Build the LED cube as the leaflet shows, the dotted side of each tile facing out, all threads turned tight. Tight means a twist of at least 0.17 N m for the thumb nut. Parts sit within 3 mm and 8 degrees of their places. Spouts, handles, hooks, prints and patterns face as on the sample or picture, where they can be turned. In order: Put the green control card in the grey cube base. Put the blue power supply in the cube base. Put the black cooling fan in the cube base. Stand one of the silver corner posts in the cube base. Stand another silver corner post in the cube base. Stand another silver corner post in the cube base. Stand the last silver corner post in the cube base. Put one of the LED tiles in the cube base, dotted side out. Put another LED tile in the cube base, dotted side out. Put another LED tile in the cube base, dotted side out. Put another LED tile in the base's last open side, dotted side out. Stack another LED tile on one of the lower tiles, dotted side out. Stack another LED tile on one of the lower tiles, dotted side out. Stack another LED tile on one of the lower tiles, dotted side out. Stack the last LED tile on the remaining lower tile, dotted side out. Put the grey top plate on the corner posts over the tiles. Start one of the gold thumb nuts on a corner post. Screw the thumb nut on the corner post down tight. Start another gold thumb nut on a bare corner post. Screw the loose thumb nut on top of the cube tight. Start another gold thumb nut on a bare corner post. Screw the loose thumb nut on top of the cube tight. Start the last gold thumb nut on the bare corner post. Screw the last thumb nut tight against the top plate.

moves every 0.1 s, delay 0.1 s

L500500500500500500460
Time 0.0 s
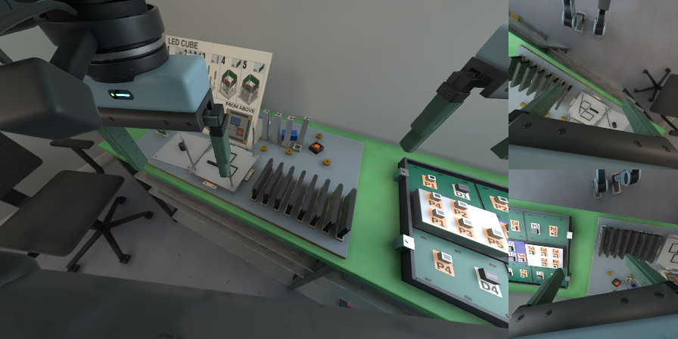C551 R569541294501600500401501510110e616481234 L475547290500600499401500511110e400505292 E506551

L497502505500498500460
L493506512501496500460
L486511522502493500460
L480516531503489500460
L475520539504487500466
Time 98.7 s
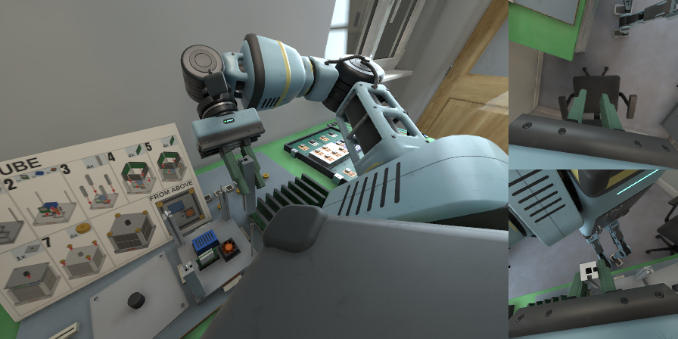C538 R502551300544566439418502443019e552521355 L402552184501600500565499424026e414532117 E445538

R501511498
hold
hold
hold
R500504501
R499507501
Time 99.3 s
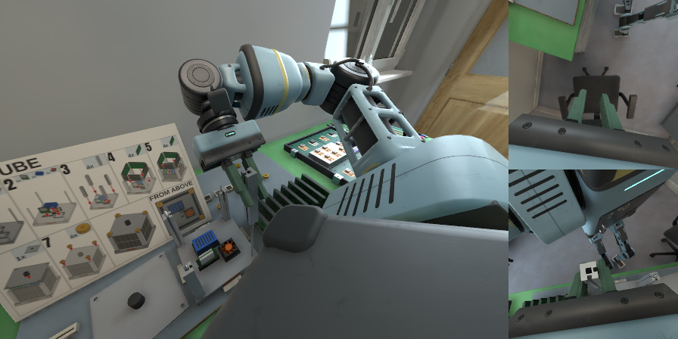C538 R503554300545566440419502441019e551522355 L402552184501600500565499424026e414532117 E445538

R499508501
R500506500
R500506500
R500507500
R500507500
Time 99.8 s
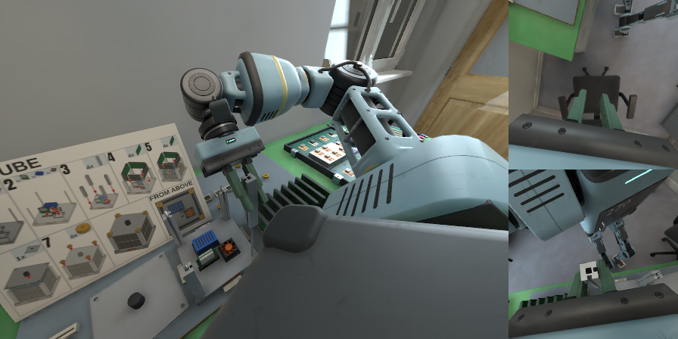C538 R503558300545566440419502441019e551523355 L402552184501600500565499424026e414532117 E445538

R500505500
R500503500
hold
hold
hold
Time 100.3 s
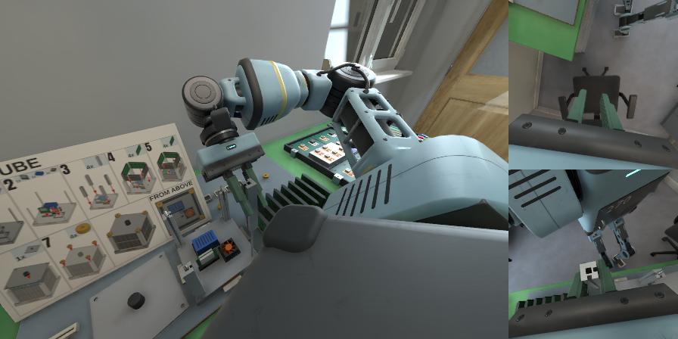C538 R503560300545566440419502441019e551524355 L402552184501600500565499424026e414532117 E445538

R499503500501500500500
R499508499
R500513499501500501500
R501517500500500502500
R502522500500500503500
R501527500e503513503
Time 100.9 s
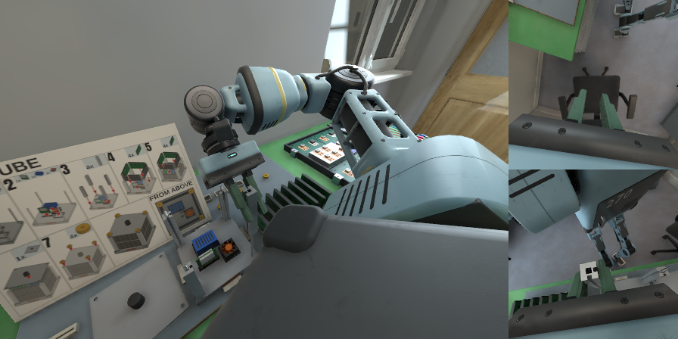C538 R503566300544567440419501441019e552526356 L402552184501600500565499424026e414532117 E445538

R501536499501500501500
R500543500500501501500
R499542500500500502500
R499538500
R499527500501500501500
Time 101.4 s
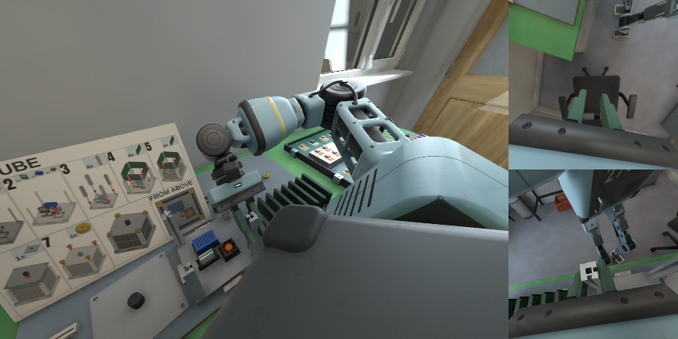C538 R503584299542568440419499441019e551532357 L402552184501600500565499424026e414532117 E445538

R499516500
R499507500e500506501
R499502500500500501500
hold
hold
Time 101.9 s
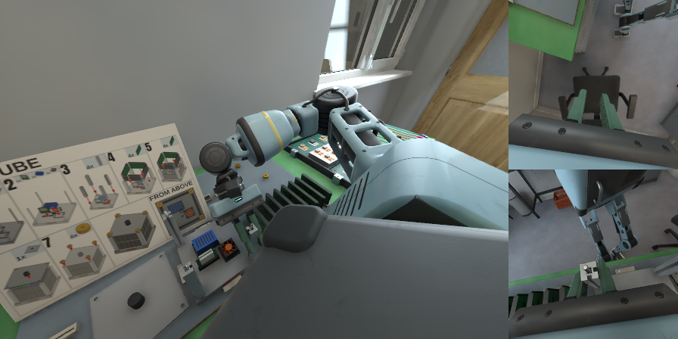C538 R503592300542569441419500441019e549536357 L402552184501600500565499424026e414532117 E445538

R499501500500500501513
hold
hold
hold
R500495500
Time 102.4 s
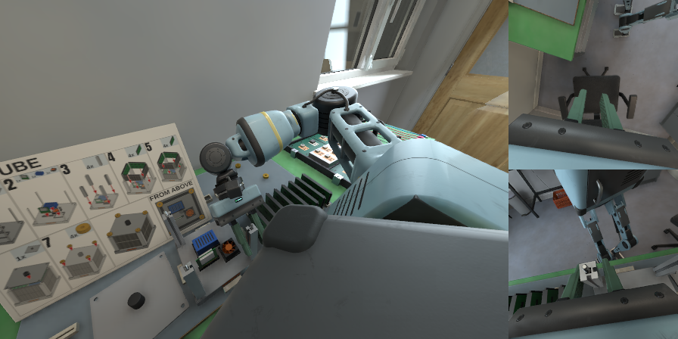C538 R503593300542569441419499441032e550536357 L402552184501600500565499424026e414532117 E445538

R500487500
R500473500
R500458500
R501452505504500502500
R503454514511500507500e518481495
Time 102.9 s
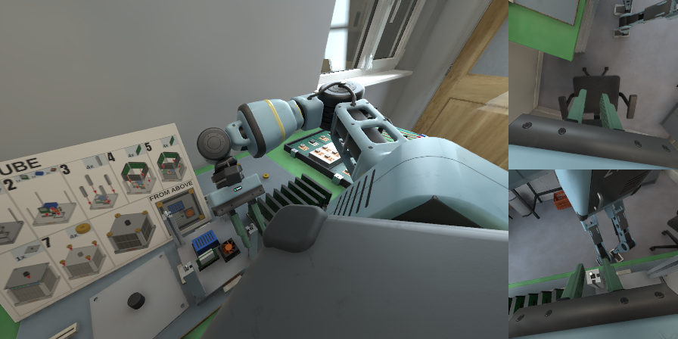C538 R503579300541570441419499441032e553529356 L402552184501600500565499424026e414532117 E445538

R505472526519500513497e527489495
R506498538527501519497e536501495
R506522544531501521500
R505538544530500521500
R503546536525500517500
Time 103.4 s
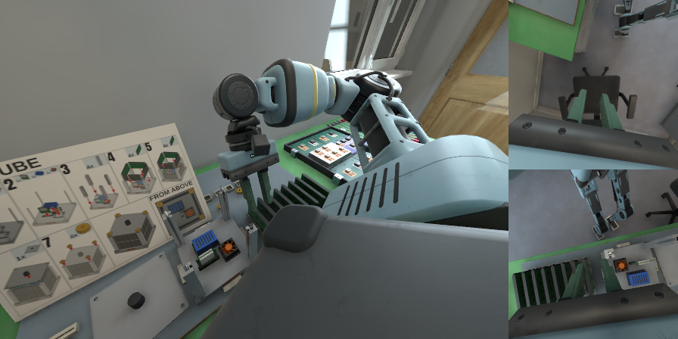C538 R505576317515596478418500442029e571531353 L402552184501600500565499424026e414532117 E445538

R502549524517500512500
R501544513510500507500
R501533505
R500519501502500501500
R500508500
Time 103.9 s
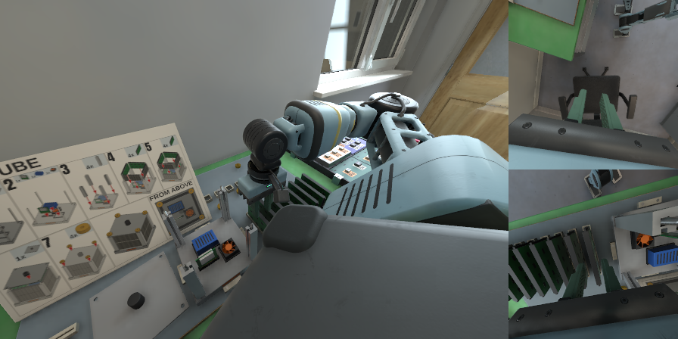C538 R506597326500600500419500442029e578538352 L402552184501600500565499424026e414532117 E445538

hold
hold
R500508501
R500517501
R500521500
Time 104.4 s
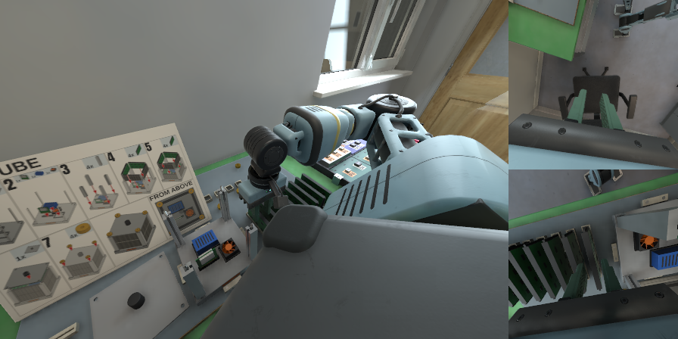C538 R506600326499600500419500442029e578539352 L402552184501600500565499424026e414532117 E445538

R500519500
R500511500
hold
R500500500
R500500500500499500471
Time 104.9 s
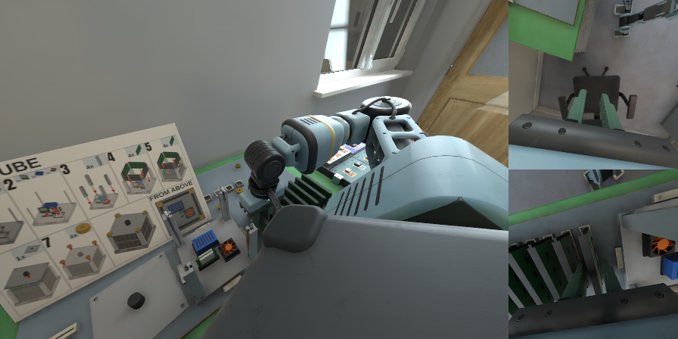C538 R506606326499600500419500442029e578540352 L402552184501600500565499424026e414532117 E445538

hold
hold
hold
hold
hold
R500491500
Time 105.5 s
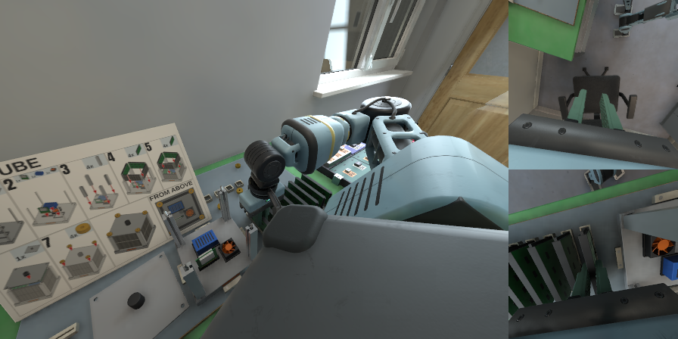C538 R506607326499600500419500441011e577540352 L402552184501600500565499424026e414532117 E445538

R499482499500498500500
R494474496500489500500
R488471492499477500500e485488504
R484474490499468499500e478486506
R481479488499463499500e472484506
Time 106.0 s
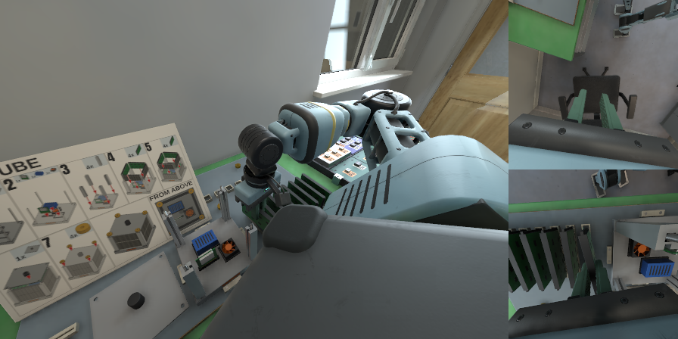C538 R502594324500600500440500420011e572535354 L402552184501600500565499424026e414532117 E445538

R480481487500460500500e471484505
R480480487500460500500
R480480487499460500500
R480481487499460499500
R480481487500459499500e471485500
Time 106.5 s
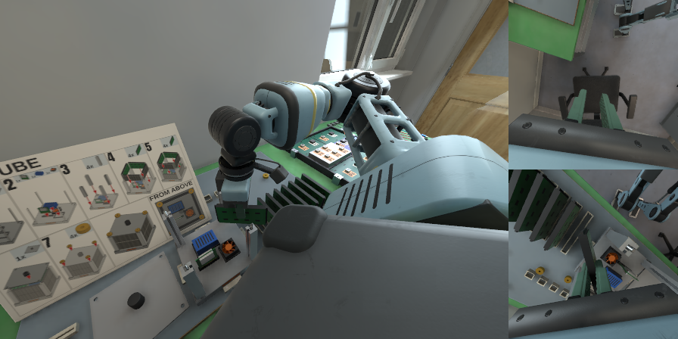C538 R491584317502600499509499400011e557525355 L402552184501600500565499424026e414532117 E445538

R480481487500459500500e472488499
R481481487500460500500e473488497
R481481488500460500500e474488496
R480481488500460500500e474489495
R480481488501460500500e474488494
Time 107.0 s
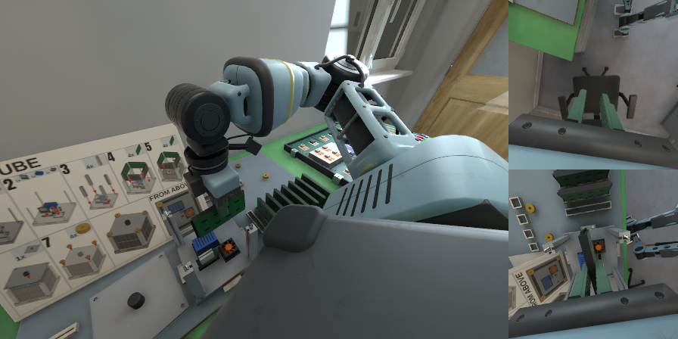C538 R481573310503600502575499434011e542519354 L402552184501600500565499424026e414532117 E445538

R480481488501460500500e475490494
R480480488501460500500e476492494
R480481488501460500500e476493493
R480481487500459501500e477494492
R480483487500460501500e478495492
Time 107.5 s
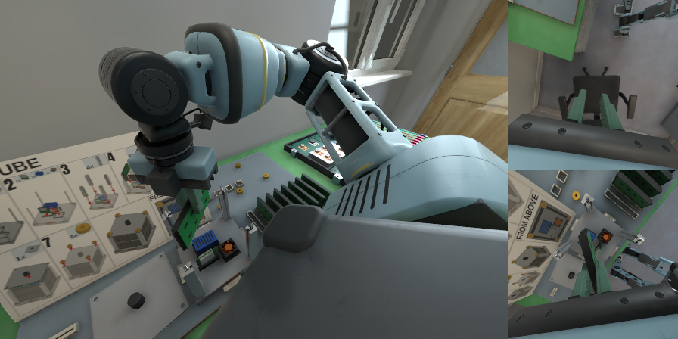C538 R470563304501600505600499502011e529514350 L402552184501600500565499424026e414532117 E445538

R480487488501461501500e478497492
R482499489501463501500e480502494
R485512491501468501500e483510498
R491519494500481501500
R496519498500493500500
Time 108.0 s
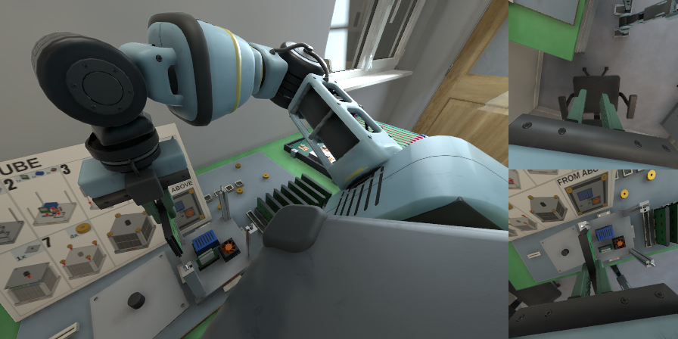C538 R461564299497600506582499557011e519517348 L402552184501600500565499424026e414532117 E445538

R499512500
R500505500500500500500
hold
hold
R500503500
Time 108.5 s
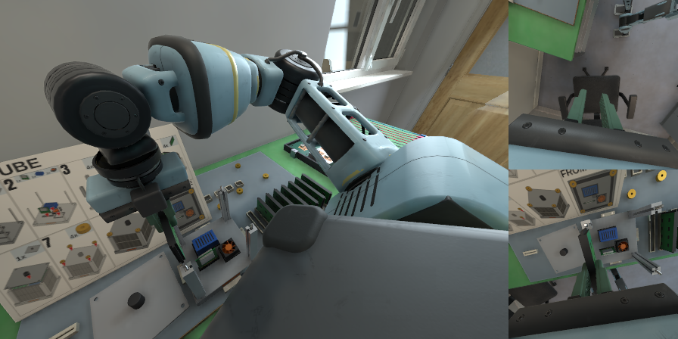C538 R461568299497600506581499558011e519518348 L402552184501600500565499424026e414532117 E445538

R500506500
R500507500
R501506500
R501505499
R501504498
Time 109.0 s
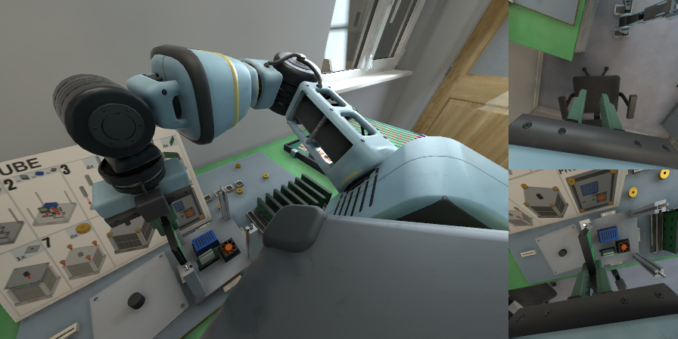C538 R461571299497600505581499558011e519519348 L402552184501600500565499424026e414532117 E445538

R501504498
R500506499499500499500
R500507501498500498500
R499506501497500498500
R499503501
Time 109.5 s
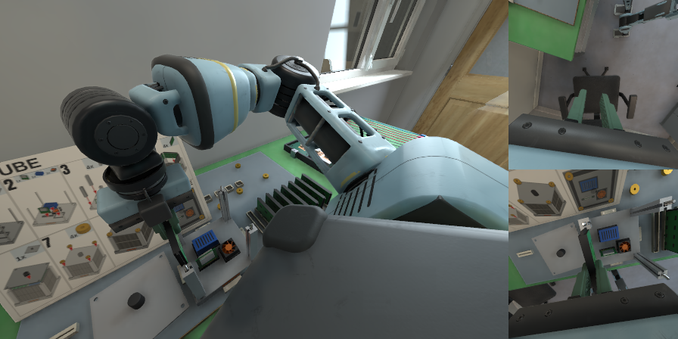C538 R461574298499600503581499558011e518521349 L402552184501600500565499424026e414532117 E445538

R500501500499500500500
R500500500
hold
R500501500
R500506500500500499500
R500513501499500499500e499511503
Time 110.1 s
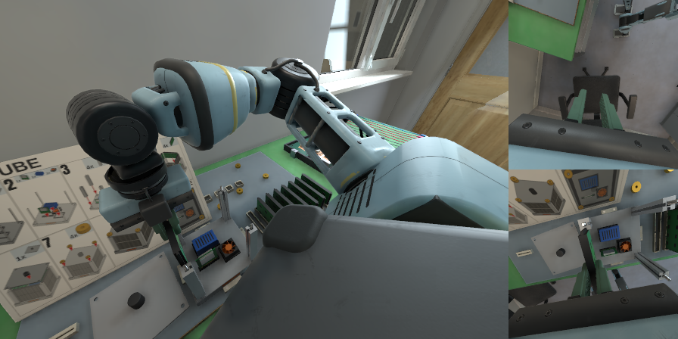C538 R461575299499600502581499558011e518522349 L402552184501600500565499424026e414532117 E445538

R499524501e497516503
R500533500e497517503
R500538500e497518503
R500539500e498520504
R500535500e496517502
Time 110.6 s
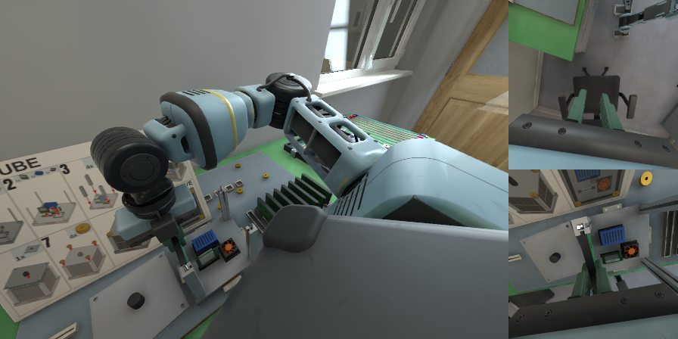C538 R461590299500600501581499558011e517531351 L402552184501600500565499424026e414532117 E445538

R500529500e496515500
R500520500
R500513500
hold
hold
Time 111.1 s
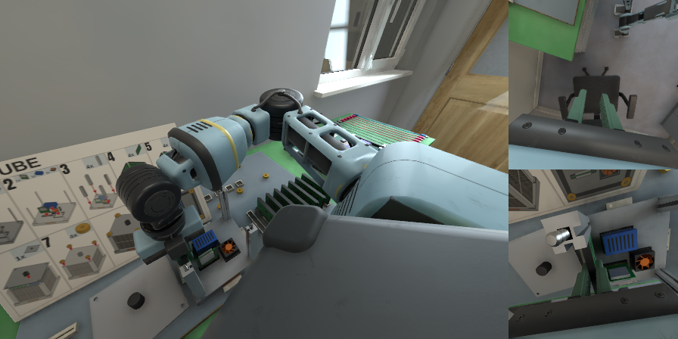C538 R461602299500600501581499559011e516536351 L402552184501600500565499424026e414532117 E445538

R500501500
hold
R500501500500500500517
hold
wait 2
R500499500
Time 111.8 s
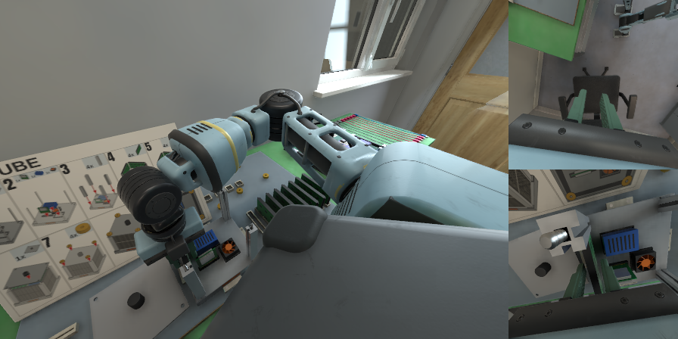C538 R461602299500600501581499559028e516536351 L402552184501600500565499424026e414532117 E445538

R500492500
R500483500
R501471501
R504464503500500500503e509484501
R515471514500498500500e523492507
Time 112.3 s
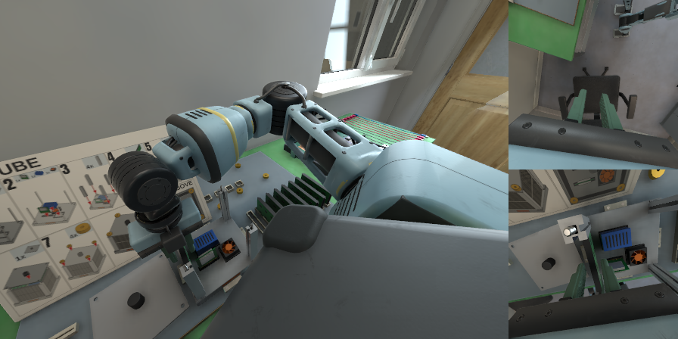C538 R462591299500600501581500558031e518530351 L402552184501600500565499424026e414532117 E445538

R528485527500496500500
R537495535500496500500
R539499536500496500500
R539501536500496499500e557510508
R538502536500495499500e557513504
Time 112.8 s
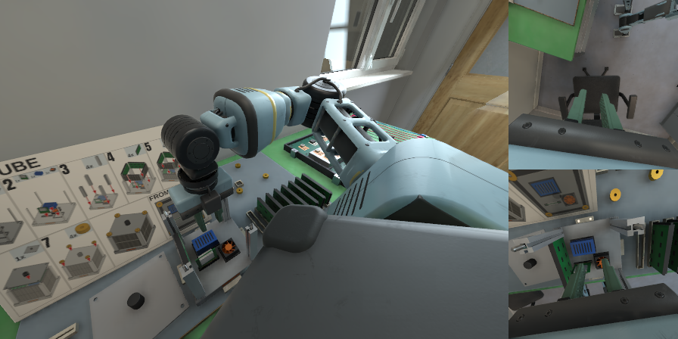C538 R480587316500600501577500564031e545532357 L402552184501600500565499424026e414532117 E445538

R539502536500495500500e558514499
R539501535500496500500
R536500533500496500500
R532501530501496499500
R524501523
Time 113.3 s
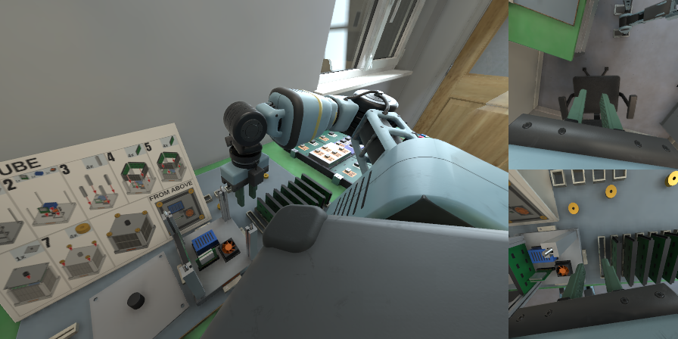C538 R499588333499600500571500570031e573538354 L402552184501600500565499424026e414532117 E445538

R516500515500498499500
R508500508500499500500
hold
hold
hold
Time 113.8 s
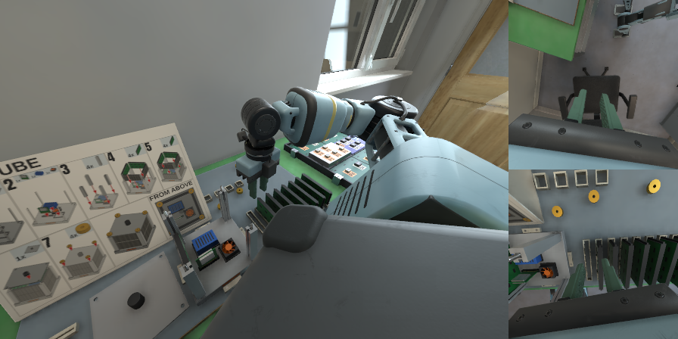C538 R504588338500600500570500572031e579540352 L402552184501600500565499424026e414532117 E445538

hold
B500500499
B502505491
B504513478
B507521464
B509526456
